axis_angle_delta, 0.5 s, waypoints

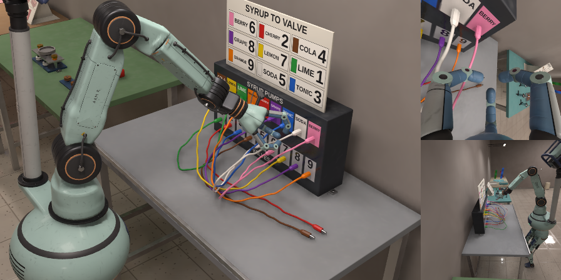R 532 -233 260, 62 -52 -58, -34 -85 40, 30, tips 0 -23 133, 20 12 133, -20 11 133. Base. Camera -477 -1204 1101, 52 68 -52, 79 -61 0

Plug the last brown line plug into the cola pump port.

position: -2.9 -10.3 -2.5; rotation: 0.38 0.32 -0.87 19.1; gripper: 3.0; thumb: 0.0 -0.1 0.0; index: 0.0 0.0 0.0; middle: 0.0 0.0 0.0
base: 0.0 0.0 0.0
